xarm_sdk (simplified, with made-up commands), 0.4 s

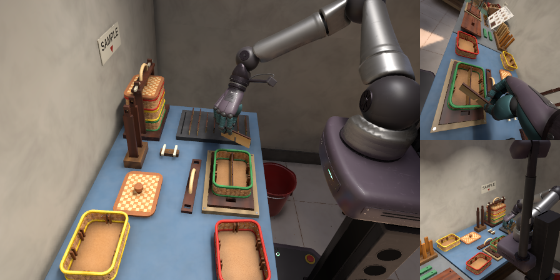R 390 -202 155, -3 1 -100, 41 91 0, 0, tips 15 39 124, 21 55 124, 4 54 124, -10 40 66, -21 39 59. Base. Camera 398 548 717, 6 -77 -63, -99 -13 6
arm.set_servo_cartesian([389.7, -201.9, 155.2, -179.7, -1.8, 155.7])
arm.set_gripper_position(0)
arm.move_thumb(15.0, 39.4, 124.3)
arm.move_index(21.2, 54.7, 124.4)
arm.move_middle(3.7, 53.7, 123.5)
arm.move_ring(-9.5, 40.3, 65.7)
arm.move_little(-21.2, 39.3, 59.4)
base.move(0.0, 0.0, 0.0)

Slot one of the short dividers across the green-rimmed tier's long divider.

arm.set_servo_cartesian([389.4, -114.5, 159.8, -179.9, -2.6, 177.1])
arm.move_thumb(15.9, 47.9, 121.7)
arm.move_index(20.4, 50.4, 122.7)
arm.move_middle(4.4, 50.2, 122.0)
arm.move_ring(-9.5, 40.3, 65.8)
arm.move_little(-21.1, 39.3, 59.5)
